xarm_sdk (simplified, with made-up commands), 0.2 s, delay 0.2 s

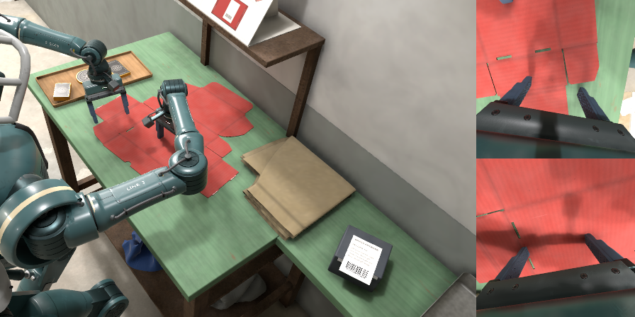R 526 -61 815, 1 0 -100, -5 100 0, 110. L 459 161 826, -1 -23 -97, -94 34 -7, 90. Base. Camera -112 -774 1780, 56 41 -72, 67 -73 11
right.set_servo_cartesian([525.8, -61.5, 814.9, 180.0, 0.4, -177.3])
right.set_gripper_position(849)
left.set_servo_cartesian([458.6, 161.4, 826.3, -175.7, -12.7, -110.7])
left.set_gripper_position(695)
base.move(0.0, 0.0, 0.0)

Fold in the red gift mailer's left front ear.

right.set_servo_cartesian([525.5, -61.3, 804.0, 179.8, 0.1, -177.5])
right.set_gripper_position(850)
left.set_servo_cartesian([461.3, 130.4, 836.2, -176.0, -22.6, -110.8])
base.move(-0.1, 0.1, 0.0)
